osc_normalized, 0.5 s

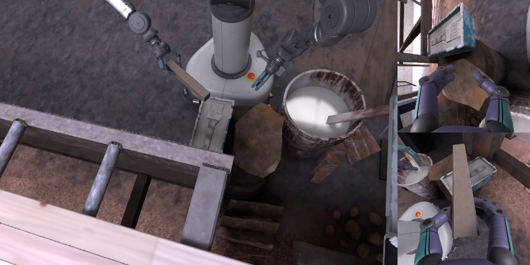R 300 -116 600, 39 65 -65, 86 -52 0, 19, tips 0 -15 95, 8 15 96, -8 15 96. L 256 140 522, 57 -48 -66, -72 8 -69, 24, tips 0 18 96, 8 -17 97, -8 -17 97. Camera 740 152 1320, -32 -18 -93, -26 96 -10

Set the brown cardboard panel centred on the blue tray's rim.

[0.018, -0.067, 0.021, 0.011, -0.008, -0.086, 0.89, 0.000, 0.000, 0.000, 0.000, 0.000, 0.000, 0.000, 0.000, 0.000, -0.072, 0.204, -0.202, -0.052, -0.559, -0.035, 0.42, 0.000, 0.000, 0.000, 0.000, 0.000, 0.000, 0.000, 0.000, 0.000]
